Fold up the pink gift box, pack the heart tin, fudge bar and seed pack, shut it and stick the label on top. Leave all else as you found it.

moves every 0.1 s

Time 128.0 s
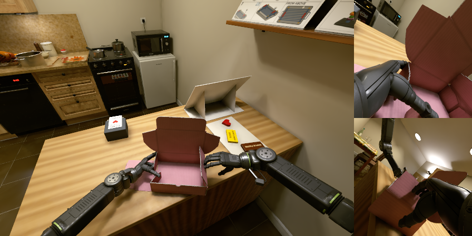C539 R540637331441581507420441509069t513498605i518579606m504581605r490581602l476582589e612598263 L482647343598519506507493400080t524525597i519388590m503391600r492469549l482468545e411617253 E496539

R479505509500498498500i500504499
R481507509500497497500
R483509509500497496500i500503499
R484508509500497495500i500499500
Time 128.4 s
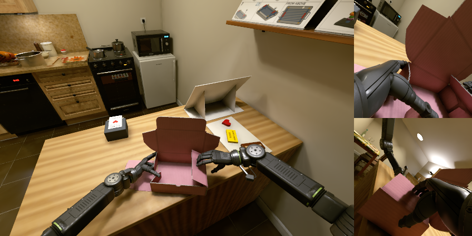C539 R533639334443582504418443506071t513498605i518582605m504580605r490581602l476582589e607600268 L483647343598519506507493400080t524525597i519388590m503391600r492469549l482468545e411617253 E496539

R486508507500499495500
R488508505500500495500
R490508504500500495500m499501501
R490507503500500495500
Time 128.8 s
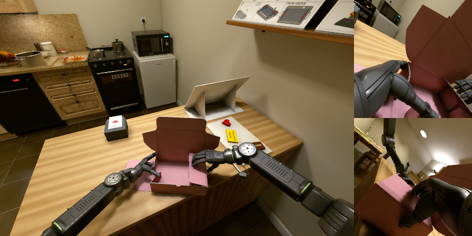C539 R529642336448585503415448505071t513498605i518581605m504581605r490581602l476582589e604601272 L483647343598519506507493400080t524525597i519388590m503391600r492469549l482468545e411617253 E496539

R493504503
hold
Rt499502500i500498500r500498500l500498501
Rt499507501i500496501m500499500r500494500l500496502
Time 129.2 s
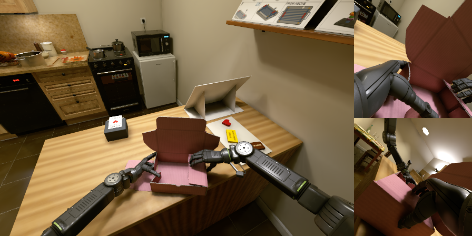C539 R527643337450587504414450505073t513496604i518581605m503582606r490581602l476581589e603601273 L482647343598519506507493400080t524525597i519388590m503391600r492469549l482468545e411617253 E496539

Rt499509501i500495501m500498500r500495500
R500501499500500499500t499509501l501497501
R501503499499500494500
R502504499499501490500
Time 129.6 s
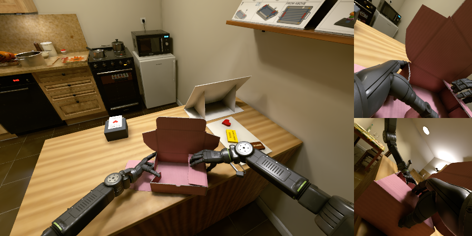C539 R528643337452588503413452505070t513498605i518579606m503582605r490576602l477577591e603601273 L482647343598519506507493400080t524525597i519388590m503391600r492469549l482468545e411617253 E496539

R503504499499501489500t500508501i500496500m500498500r500499500e506488507
R503504499499500490500
R502504499499500490500i500495500r500499500l500499500
R502505499499500490500t500504500m500497500r500499500
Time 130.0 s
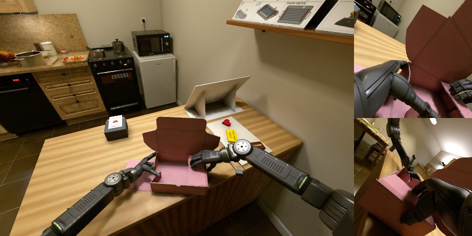C539 R529644336464593502407463506063t513504605i518579605m503581605r490575602l477576591e605597276 L483647343598519506507493400080t524525597i519388590m503391600r492469549l482468545e411617253 E496539

R502506499499500489500
R502506500500500489500t500504500i500494501m500496500r500498500l500499501
R503506500500500490500r500497500
R503506500500500491500i500494500m500496500l500498501
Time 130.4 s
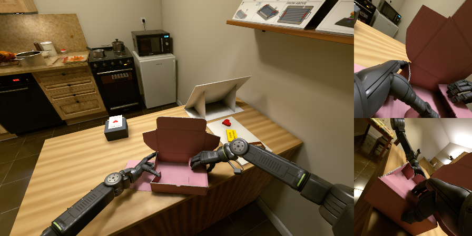C539 R530646336476597502403476507057t513508605i518578606m503579605r490574602l477576592e605595278 L483647343598519506507493400080t524525596i519388591m503391600r492469549l482468545e411617253 E496539

R503507499499500491500i500494500r500497500l500498500
R503507499499500491500t500501500l500498500
R504508499499500491500t500502499i500494500m500497500r500499500l500498500
R504507500500500493500r500499500
